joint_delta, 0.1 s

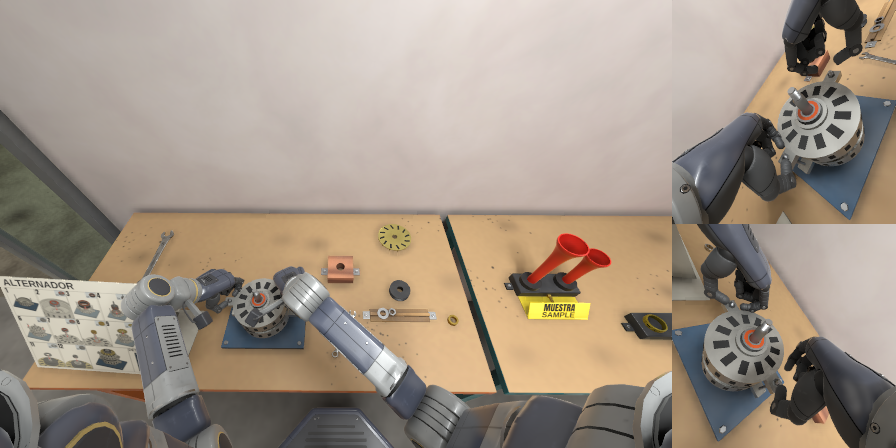R joints -41 17 -8 82 -11 -63 22, 418 126 136, 0 0 -100, 87 49 0, 14, tips 18 27 106, 17 66 108, 7 44 69, -10 40 61, -22 41 54. L joints 11 3 21 93 32 -80 -65, 420 288 117, 0 0 -100, -85 53 0, 9, tips 17 -29 107, 18 -63 108, 6 -44 74, -10 -41 65, -22 -40 59. Torso joints 803. Base. Head 0 50. Camera 110 1 810, 64 0 -77, 0 -100 0

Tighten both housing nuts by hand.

R505477506558486470520501t500500500i500500500m500499505r500501502l500500503 L501500501500501499499499t500499500i500499501m500500500r500501500l501501500 B500500500
